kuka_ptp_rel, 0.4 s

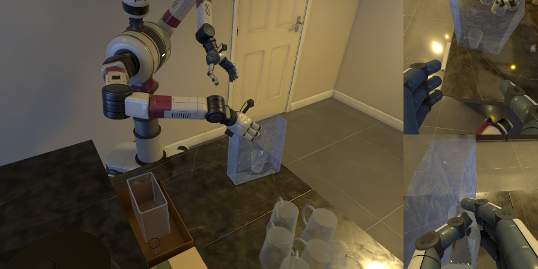R joints 105 65 71 87 120 38 -128, 667 -342 244, 58 49 -65, 69 -72 8, 0, tips 0 -6 145, 23 -3 145, 0 8 150, -23 -1 145. L joints 145 13 52 120 76 25 -9, 492 -67 325, 52 -47 -71, -67 -75 0, 78, tips 0 48 145, 23 -47 147, 0 -48 146, -23 -47 146. Torso joints 263. Camera 696 -1258 873, -21 79 -58, 97 25 0

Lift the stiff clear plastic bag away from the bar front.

R: PTP_REL {A1 -4.25, A2 -3.21, A3 3.82, A4 -10.69, A5 9.94, A6 6.44, A7 -8.01}
L: PTP_REL {A1 1.28, A2 1.47, A3 -0.16, A4 1.86, A5 0.31, A6 0.07, A7 -0.20}
L: GRIP(78.9)
